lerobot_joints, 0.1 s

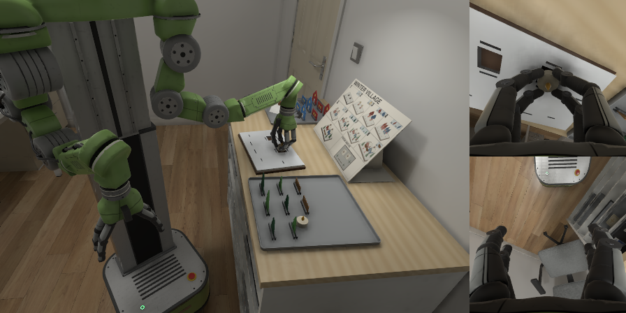R joints -14 -50 91 77 106 164 30, 367 -125 964, 0 0 -100, 0 100 0, 126, tips 18 -74 147, 18 74 147, -18 74 147, -18 -74 147. L joints 71 -21 78 51 127 139 -127, 216 575 905, 1 -2 -100, 100 -4 1, 11, tips 19 14 146, 18 -13 146, -18 -13 145, -18 14 146. Torso joints 729. Base. Camera 874 -197 1524, -65 51 -57, 60 80 3
{"right_j1.pos": -14.0, "right_j2.pos": -49.9, "right_j3.pos": 91.2, "right_j4.pos": 76.8, "right_j5.pos": 105.9, "right_j6.pos": 163.8, "right_j7.pos": 29.8, "right_grip.pos": 100, "right_thumb_x.pos": 18.4, "right_thumb_y.pos": -73.8, "right_thumb_z.pos": 146.7, "right_index_x.pos": 18.4, "right_index_y.pos": 73.6, "right_index_z.pos": 146.7, "right_middle_x.pos": -18.4, "right_middle_y.pos": 73.6, "right_middle_z.pos": 146.7, "right_ring_x.pos": -18.4, "right_ring_y.pos": -73.6, "right_ring_z.pos": 146.7, "left_j1.pos": 70.8, "left_j2.pos": -20.7, "left_j3.pos": 77.9, "left_j4.pos": 50.7, "left_j5.pos": 127.3, "left_j6.pos": 139.5, "left_j7.pos": -126.6, "left_grip.pos": 9, "left_thumb_x.pos": 19.0, "left_thumb_y.pos": 14.0, "left_thumb_z.pos": 146.0, "left_index_x.pos": 18.4, "left_index_y.pos": -13.4, "left_index_z.pos": 145.7, "left_middle_x.pos": -18.4, "left_middle_y.pos": -13.4, "left_middle_z.pos": 145.3, "left_ring_x.pos": -18.4, "left_ring_y.pos": 14.1, "left_ring_z.pos": 145.9, "t1.pos": 728.9, "forward.pos": 0.0, "left.pos": 0.0, "turn_left.pos": 0.0}

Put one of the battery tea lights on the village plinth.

{"right_j1.pos": -14.0, "right_j2.pos": -49.9, "right_j3.pos": 91.2, "right_j4.pos": 76.8, "right_j5.pos": 105.9, "right_j6.pos": 163.8, "right_j7.pos": 29.8, "right_grip.pos": 100, "right_thumb_x.pos": 18.4, "right_thumb_y.pos": -73.8, "right_thumb_z.pos": 146.7, "right_index_x.pos": 18.4, "right_index_y.pos": 73.6, "right_index_z.pos": 146.7, "right_middle_x.pos": -18.4, "right_middle_y.pos": 73.6, "right_middle_z.pos": 146.7, "right_ring_x.pos": -18.4, "right_ring_y.pos": -73.6, "right_ring_z.pos": 146.7, "left_j1.pos": 70.8, "left_j2.pos": -20.5, "left_j3.pos": 76.8, "left_j4.pos": 51.1, "left_j5.pos": 128.0, "left_j6.pos": 138.5, "left_j7.pos": -125.9, "left_grip.pos": 0, "left_thumb_x.pos": 18.4, "left_thumb_y.pos": 10.1, "left_thumb_z.pos": 144.8, "left_index_x.pos": 18.4, "left_index_y.pos": -6.0, "left_index_z.pos": 143.2, "left_middle_x.pos": -18.4, "left_middle_y.pos": -6.9, "left_middle_z.pos": 143.1, "left_ring_x.pos": -18.4, "left_ring_y.pos": 6.1, "left_ring_z.pos": 143.2, "t1.pos": 728.9, "forward.pos": -0.1, "left.pos": 0.0, "turn_left.pos": 0.0}
